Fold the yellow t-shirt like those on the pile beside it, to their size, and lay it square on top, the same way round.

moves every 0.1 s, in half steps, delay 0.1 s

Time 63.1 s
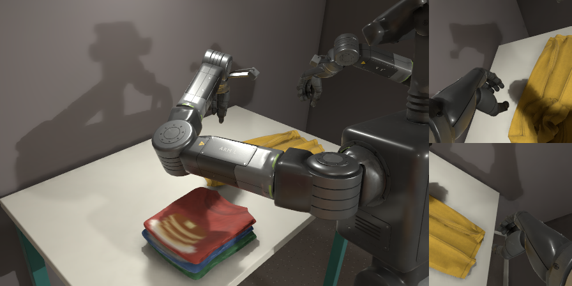C529 R581617549500600500449500586034t515522624i521572625m504571625r487571622l472574609e670592525 L508622525500600500492500400034t515478625i521429626m504429625r488428622l472426609e482599431

R499510485487500504500
R498512481483500506500
R497516475478502509500
R495518471473502509500
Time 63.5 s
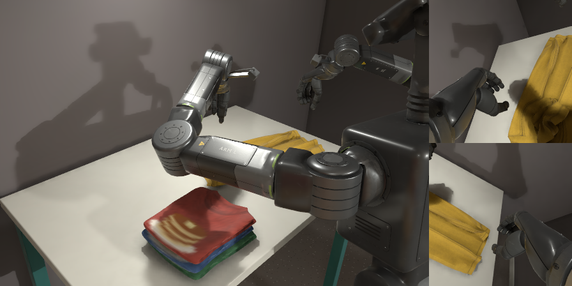C529 R580619546496599489449507586034t515522624i521572625m504571625r487571622l472574609e671594525 L508622525500600500492500400034t515478625i521429626m504429625r488428622l472426609e482599431

R495518467469502510500e510508497
R495518462464502513500e513508496
R493514459458504514500e513514496
R492512455454506515500e511518495
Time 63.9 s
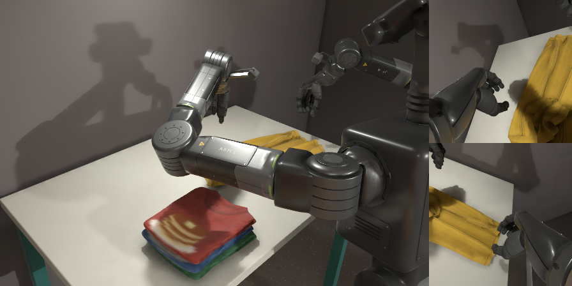C529 R579623539490595470449521584034t515522624i521572625m504571625r487571622l472574609e673595525 L508622525500600499492499400034t515478625i521429626m504429625r488428622l472426609e482599431

R493506452451508517500e513520494
R490498452447510519500e514520493
R488490452442512519500e513522494
R486478453438514523500e514520493
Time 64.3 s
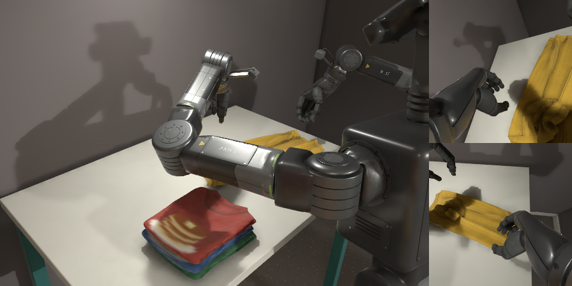C529 R577624529477577440450543575034t515522624i521572625m504571625r487571622l472574609e676599523 L508622525500600500492500400034t515478625i521429626m504429625r488428622l472426609e482598431

R483466455436516524500e516520492
R476450458431518527500e514518493
R469434464427522528500e510518493
R465420473424524530500e508518494
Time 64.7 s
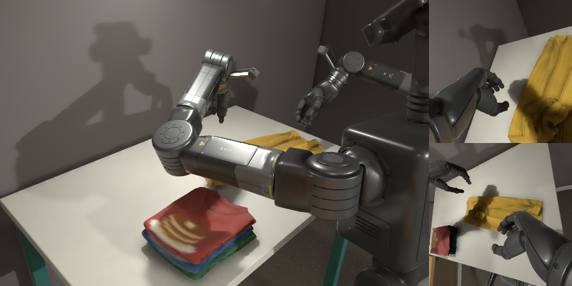C529 R572616519459538417448565555034t515522624i521572625m504571625r487571622l472574609e679603522 L508622525500600500492500400034t515478625i521429626m504429625r488428622l472426609e482599431

R465410483418526528500e506518495
R467406500411528527500e505518496
R472404520406530525500e504520494
R480410541403530520500e504516494
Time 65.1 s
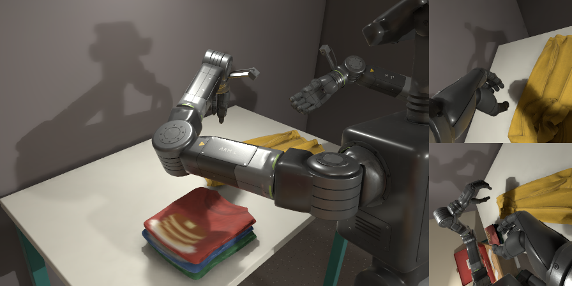C529 R563594517440470426439577518034t515522624i521572625m504571625r487572622l472574609e681607520 L508622525500600499492499400034t515478625i521429626m504429625r488428622l472426609e482599431

R488422557400528517500e506514495
R492440575395528513500e505516496
R497460590392528510500e504520494
R502476597391528508500e505516493
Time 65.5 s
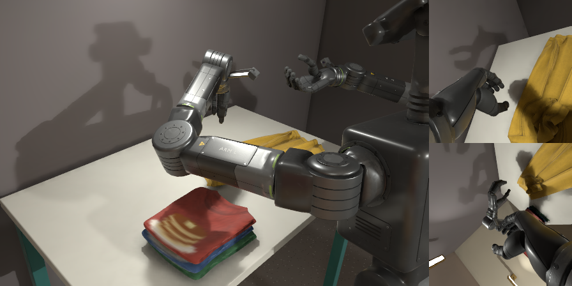C529 R561578529435430471432571482034t515522624i521572625m504571625r487572622l472574609e682609519 L508622525500600499492499400034t515478625i521429626m504429625r488428622l472426609e482599431

R508486599391528508500e506512495
R511488588399528507500e504506498
R515484573411528503500
R519476549425526501500
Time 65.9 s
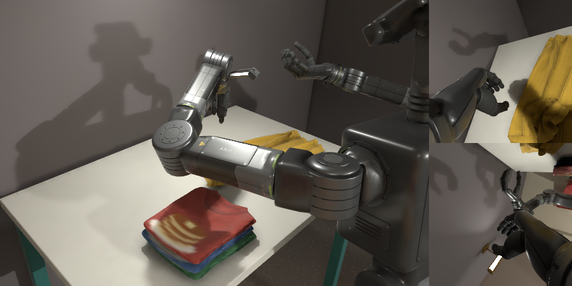C529 R562575553440431540422540453034t515522624i521572625m504571625r487572622l472574609e683611518 L508622525500600499492499400034t515478625i521429626m504429625r488428622l472426609e482599431

R522474527437524497500
R524480508443522492500e501484502
R525490497447518488500e501486502
R523506484448514485500e501488502
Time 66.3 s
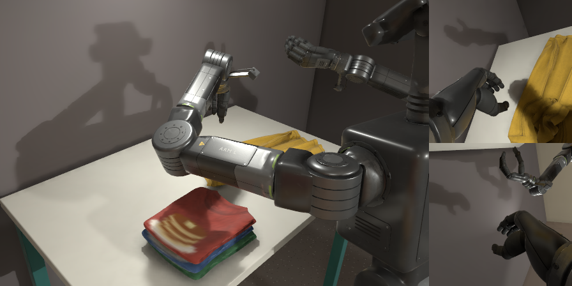C529 R567572562450461577414519453034t515522624i521572625m504571625r487572622l472574609e684608519 L508622525500600500492500400034t515478625i521429626m504429625r488428622l472426609e482599431

R524520477447512483500e501486502
R523538473443510479500e499486503
R520566473434508474500e495488504
R518592473426508471500
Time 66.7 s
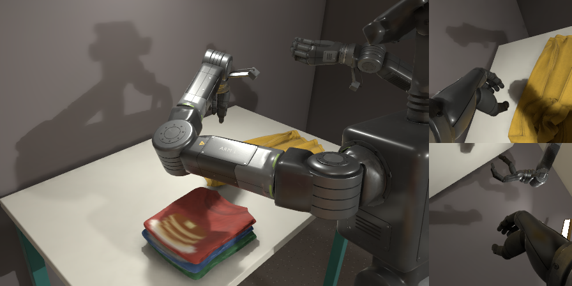C529 R572578559454499589412512455034t515522624i521572625m504571625r487572622l472574609e684606519 L508622525500600500492500400034t515478625i521429626m504429625r488428622l472426609e482598431

R516608472422508471500
R515610471420508472500
R515600466423508475500e486498507
R517590461426508476500e487496506
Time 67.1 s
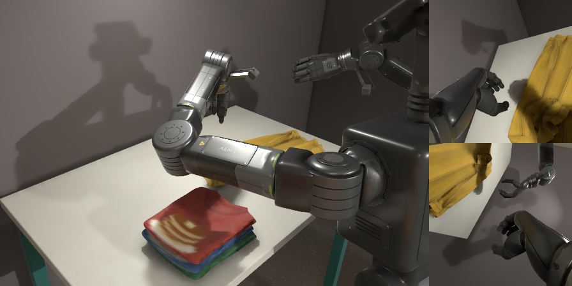C529 R576604552466560573411503455034t515522624i521572625m504571625r487572622l472574609e682605520 L508622525500600500492499400034t515478625i521429626m504429625r488428622l472426609e482598431

R518574460433508477500e487496506
R519562457440508476500e487498506
R520548459448508479500e489498505
R518538460453506481500e489500505
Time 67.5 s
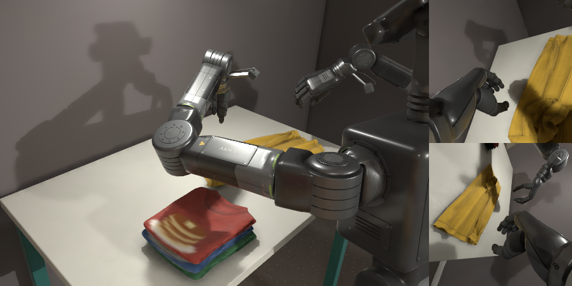C529 R581621542482591538408499460034t515522624i521572625m504571625r487572622l472574609e680604521 L508622525500600500492500400034t515478625i521429626m504429625r488428622l472426609e482599431

R516528464458504482500e491500504
R515522466464504484500e493498503
R514514473472504487500
R512510479477502489500
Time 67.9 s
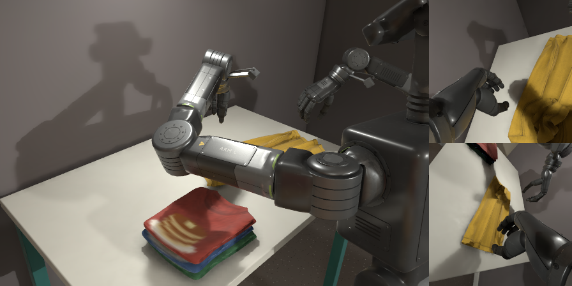C529 R584627535493599514407499463034t515522624i521572625m504571625r487572622l472574609e679604521 L508622525500600500492500400034t515478625i521429626m504429625r488428622l472426609e482599431

R507504483483502493500
R505502487488502494500
hold
hold
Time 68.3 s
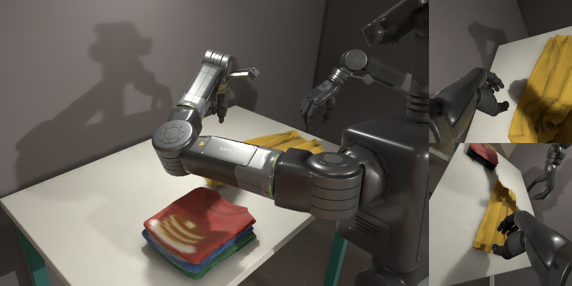C529 R586629531500600501406500465034t515522624i521572625m504571625r487572622l472574609e678604522 L508622525500600500492500400034t515478625i521429626m504429625r488428622l472426609e482599431

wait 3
R499498498
hold
hold
R499498498i500499500l500499500 L515498504500506500500
L529498510500512500500
R499500498500498500500 L539498517502516499500
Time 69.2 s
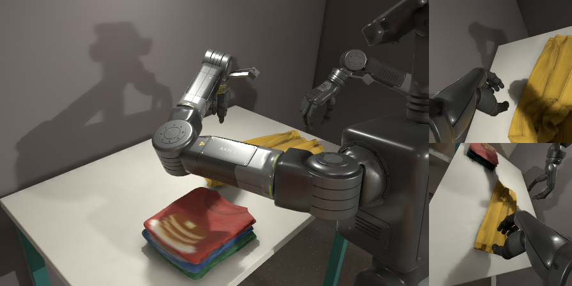C529 R586629531500600500406500465034t515522624i521571625m504571625r487572622l472574609e678604522 L509622526500600499491499400034t515478625i521429626m504429625r488428622l472426609e482599432

R501502497 L543498519502518499500
R500502496 L549500519500522500500
R500502496 L552502521500522500500
R500502496500498500500 L558502523500524500500
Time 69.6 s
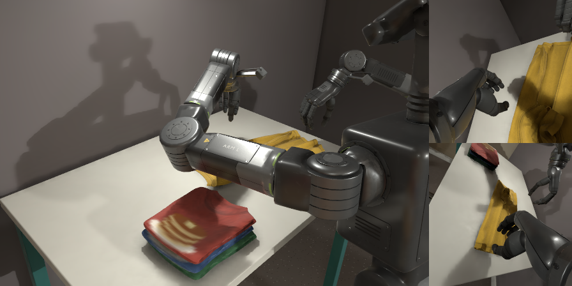C529 R586630531500600500407500464033t515522624i521571625m504571625r487572622l472573609e678605522 L519622530500600500476500403034t515478625i521429626m504429625r488428622l472426609e488599439

R500504496 L559504525502526499500
R498504496500498500500 L564504527502528499500
R497506495 L562506528502526499500
R499506494500498500500 L564508527500526500500e541496540
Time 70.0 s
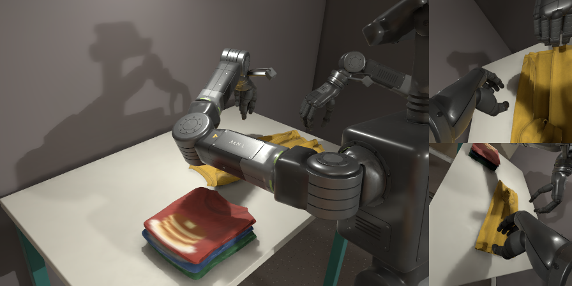C529 R586631530500600500407500463033t515522624i521571625m504571625r487572622l472573609e678605522 L530623536500600500461500408034t515478625i521429626m504429625r488428622l472426609e493600445

R499508494500496500500 L566510526500526500500
R499508494 L566510526502526499500
R499510494501498502500 L566514526502526499500
R499510494501496502500 L567518528502528499500
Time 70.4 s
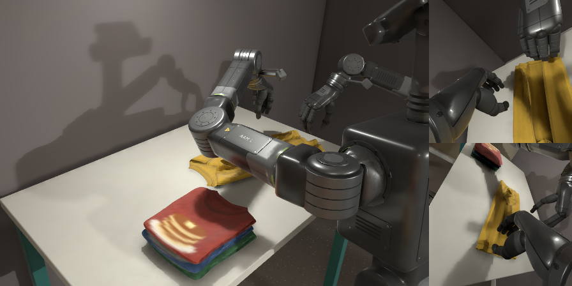C529 R586633530500600500408500461033t515522624i521571625m504571625r487572622l472573609e678606522 L544625542500600500444500417034t515478625i521429626m504429625r488428622l472426609e502600453

R499512494 L569524529502528499500
R497514495500496500500 L569528529502528499500e565498538
R497516495500496500500 L566532526500526500500e565488533
R497518495501496502500 L557532521500522500500e559482529
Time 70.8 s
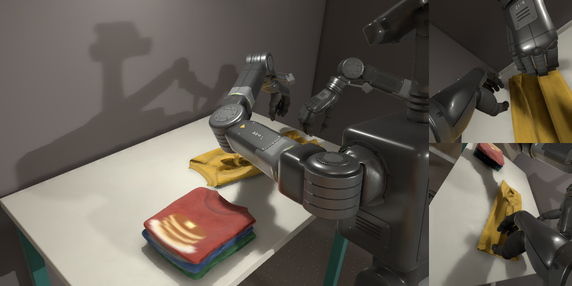C529 R586636529499600500409499459033t515522624i521571625m504571625r487572622l472573609e678608521 L560632549501600500427501432034t515478625i521429626m504429625r488428622l472426609e518599463

R499518494499496503500 L546534518502518499500e552484524
R499518494 L533532513502512499500e541490516
R498516496 L520528508502508499500e529496510
R498520496 L510526502e516504506
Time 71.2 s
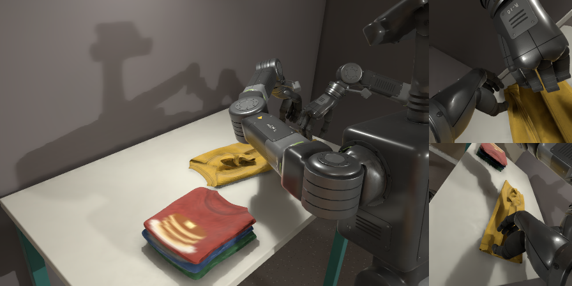C529 R586640529498600499410498457033t515522624i521571625m504571625r487572622l472573609e679610521 L569639553501600500419501441034t515478625i521429626m504429625r488428622l472426609e526597467

R499518498 L502524499e507506501
R501518497 L501522497e504506500
R501518497 L501522497e506506499
R501518497 L501520497e504506500
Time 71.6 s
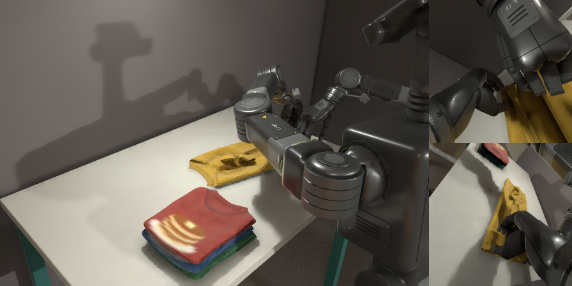C529 R586644528498600499410498457033t515522624i521571625m504571625r487572622l472573609e679611520 L570644553501600500419501442034t515478625i521429626m504429625r488428622l472426609e526598467

R499516498 L501516497e504506500
R499516498 L500514496e503506501
R499514498 L500512496502500499500e503508501
R498512496 L498512496
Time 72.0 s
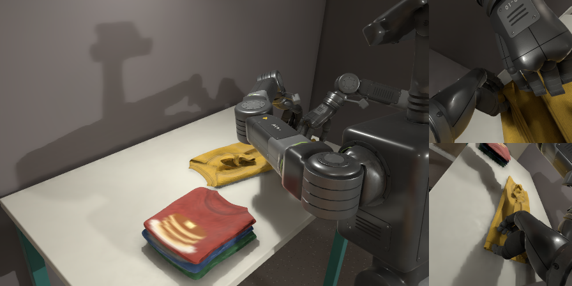C529 R586649529498600499410498457033t515522624i521571625m504571625r487572622l472573609e680613519 L570648553501600500419501442034t515478625i521429626m504429625r488428622l472426609e526599467

R498510496 L498510496
hold
hold
Rm500499500
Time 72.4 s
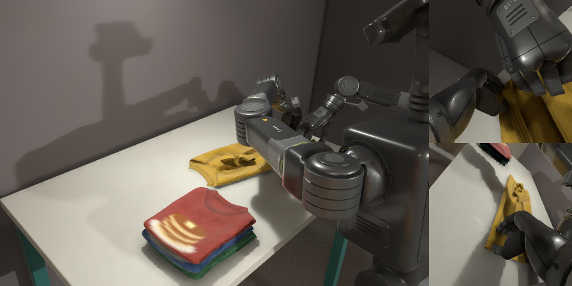C529 R586650528498600499410498457033t515522624i521570625m504571625r487572622l472573609e679613519 L570650553502600501419502442034t515478625i521429626m504429625r488428622l472426609e527600467

Ri501501501
hold
Rt500505500i500496500m500495500r500495500l500495500 Lt500494500i500506500m500505500r500505500l500506500
R498502496i500494500 L498500496
R496502495i500494500m500495500r500495500l500495500 L496500495i500506500m500505500r500505500
R496502495t500504500i500495500m500495500r500495500l500495500 L495502494t500494500i500506500m500505500r500505500l500505500
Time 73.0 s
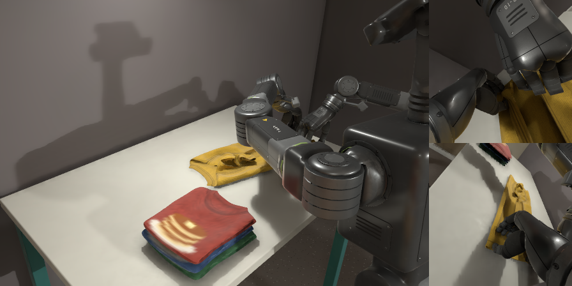C529 R585650528498600499410498457026t515525624i521567626m504567625r487568622l472569609e679613519 L570650553502600501419502442025t515474625i521433626m504433625r488433622l472432609e527600467

R496502495t500504500i500494500m500495500r500495500l500495500 L495502494i500506500m500505500r500505500l500505500
R496502495t500504500i500494500m500495500r500495500l500495500 L493502495t500495500i500506500m500505500r500505500l500505500
R496504495t500504500i500494500m500494500r500494500l500495500 L493502495t501494500i500507500m500505500r500505500l500505500
R496504495t500505500i500493500m500494500r500494500l500495500 Lt500494500i500507500m500505500r500505500l500505500
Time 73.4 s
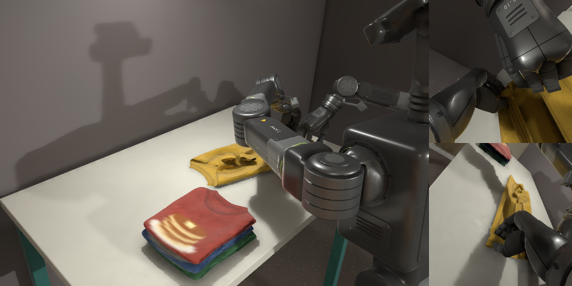C529 R584650528498600499410498457016t515529624i521560626m504561626r487561622l472563609e678613520 L569650553502600501419502442014t515469625i521440626m504440625r488439622l472438609e525600466

R496504495i500493500m500494500r500494500l500495500 L496502495t500494499i500507499m500505500r500505500l500505500
R496504495t500505500i500493500m500494500r500494500l501495500 L493502495t500493499i500508499m500505500r500505500l501505500
R497504495t500506500i500492499m500494500r500494500l501495500 Lt501492499i500508499m500505500r500505500l501505500
R497504495t500507500i500492498m500494500r500494500l500495500 L493502495i499503499m500506499r500505500l500505500
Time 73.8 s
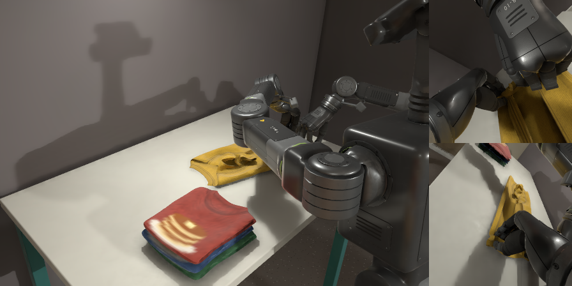C529 R583650527498600499410498457007t514532625i521553626m504554626r487554622l473556609e678613520 L568650552502600501419502442006t514466625i522444627m504445626r488445622l472444609e524601466

R496504495t501506499m500493499r500494500l500495500 L493504495t501498499i499502498m500506499r500505500l500505500
R496504495t501507499i500496499m501497499r500495500l500494500 L492504493m500506499r500505500l500505500
Rt502514497i499493498m501496498 L493504495m500506500r500505500
R498504496t502520494i499491496m501495497 Lt501492498i500507498m500501499
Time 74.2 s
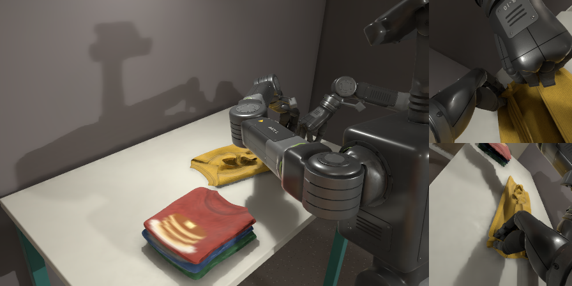C529 R583650527498600499410498457004t514531626i522549625m504551626r487548622l472551609e677613520 L568650552502600501419502442005t515467625i521444626m504449626r488450622l472449609e523601466

Rt502522493i498490496 Lt501486497i500510498m500501498l500501500
Lt502481495i499512497m501502498
Rm500494497 Lt502481494i499512496m501504498
hold
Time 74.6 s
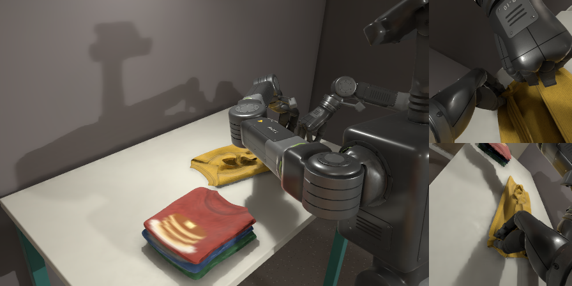C529 R583650527498600499410498457002t514533625i520550625m504551626r487547622l472549609e677613520 L567650552502600501419502442002t515465625i522446626m504448626r487453622l472451609e523601465

Lt502482494i499512496
hold
hold
Lt502481494m500505498
hold
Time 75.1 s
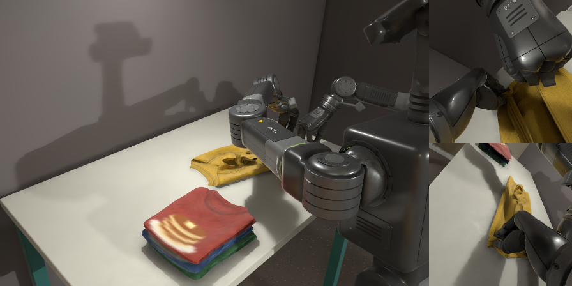C529 R583650527498600499410498457002t514533625i520550625m503551626r487547622l472549609e677613520 L567650552502600501419502442002t515465625i522447626m504448626r487453622l472451609e523601465

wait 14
R498496496 L496496497
R497488495 L496488495499500503500
R496478495 L496480495
R495470494 L495472494i498512495m500506497
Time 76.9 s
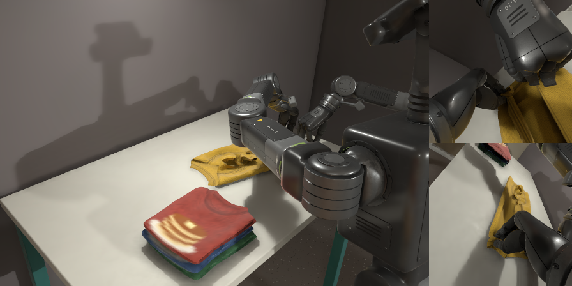C529 R582648527498600499410498457002t514534625i520550625m503551626r487547622l472549609e677613520 L567648552501600500419501442001t515464625i522447626m504448626r487453622l472451609e522599465

R492466493502500499500 L494466492
R491464491 L491462491498500501500
R489462490501500497500e485480510 L489462492
R487458491 L487460491
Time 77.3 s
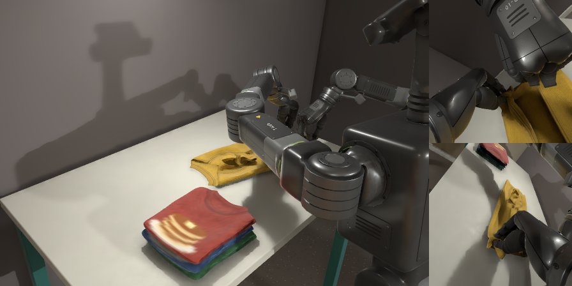C529 R581642526499600500410499457002t514534625i520550625m503551626r487547622l472549609e675611521 L565642551500600500419500442001t514464625i521447626m503449626r488453622l472451609e521597465

R486458489501500497500 L486458489
R483456488 L482456486
R479454484501500497500 L481456485502500499500
R476456483503500496500 L474454484504500498500e472476487
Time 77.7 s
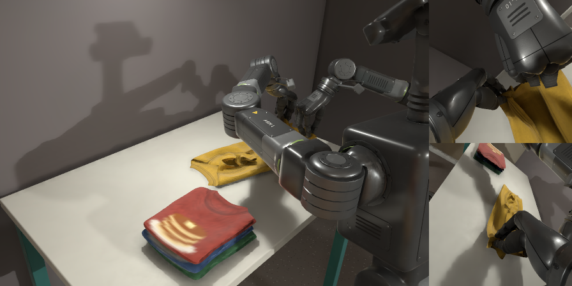C529 R578634524500600500410500457002t514534625i520550625m503551626r487547622l472549609e671607524 L562634549500600500419500442001t514464625i521447626m503449626r488453622l472451609e518593464

R471456481503500496500 L472456478503500496500
R468456480503500496500 L467456478502500495500
R467458478503500496500 L466458476502500495500
R466464476502500495500 L466462476502500495500
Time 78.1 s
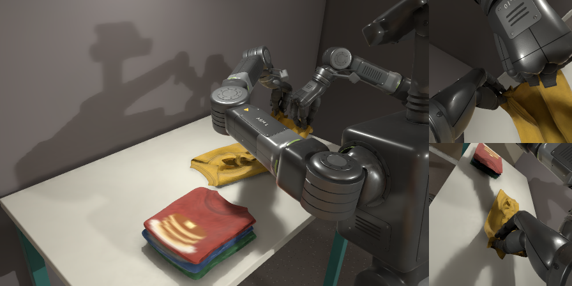C529 R572625520503600502410503457002t514534625i520550625m503551626r487547622l472549609e664603526 L557625545503600502419503442001t514464625i521447626m503449626r488453622l472451609e511589460

R466468476502500495500 L468468475502500495500
R466472476505500496500e459474507 L469472477502500495500
R469474477505500496500 L467476478503500496500
R469476477503500496500 L467476478505500496500
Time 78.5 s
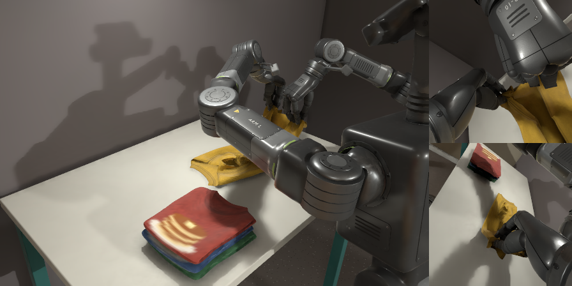C529 R565619516506600504410507457002t514534625i520550625m503551626r487547622l472549609e655599528 L550619541506600503419507442001t514464625i521447626m503449626r488453622l472451609e504587456

R467480478502500495500 L469480477504500494500
R468482480503500496500 L470482479502500495500e477498480
R473484480503500496500 L471484481502500495500e480496481
R476488483503500496500 L474486484
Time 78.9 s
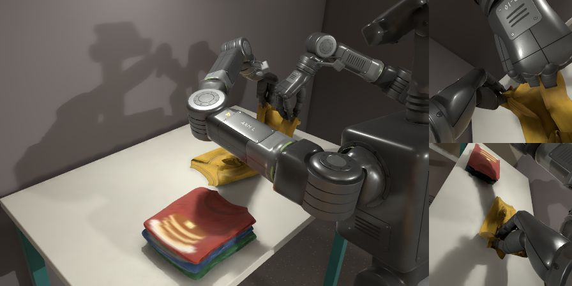C529 R559615512509599505410511457002t514534625i520550625m503551626r487547622l472549609e647594528 L544615537509599506419511442001t514464625i521447626m503449626r488453622l472451609e498587451

R480490485503500496500 L479492484503500496500
R483492488503500496500 L482494486
R489494492
L498496496
